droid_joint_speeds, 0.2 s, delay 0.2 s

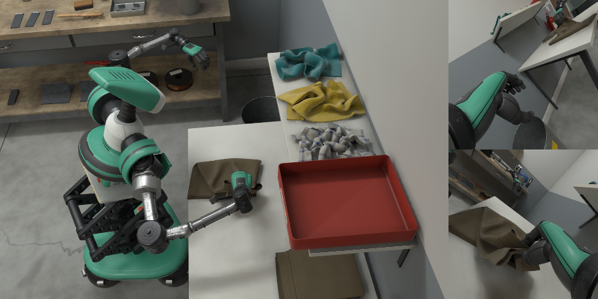R joints 128 116 -95 108 142 -80 -70, 396 -410 871, 18 35 -92, 42 82 40, 0, tips 14 36 125, 20 51 126, 4 51 126, -12 48 122, -27 49 110. L joints 109 67 -86 61 155 -79 -85, 622 356 855, 15 -47 -87, -26 83 -50, 57, tips 15 -11 124, 21 -83 125, 4 -83 125, -13 -84 122, -27 -85 109. Torso joints 84. Base. Camera -88 -1330 2241, 29 60 -74, 87 -49 -6

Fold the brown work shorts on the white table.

[0.00, 0.00, 0.00, 0.00, 0.00, 0.00, 0.00, 1.00, 0.000, 0.000, 0.000, 0.000, 0.000, 0.000, 0.000, 0.000, 0.000, 0.000, 0.000, 0.000, 0.000, 0.000, 0.000, 0.00, 0.00, 0.00, 0.00, 0.00, 0.00, 0.00, 0.40, 0.000, 0.000, 0.000, 0.000, 0.000, 0.000, 0.000, 0.000, 0.000, 0.000, 0.000, 0.000, 0.000, 0.000, 0.000, 0.000, 0.000, 0.000, 0.00]
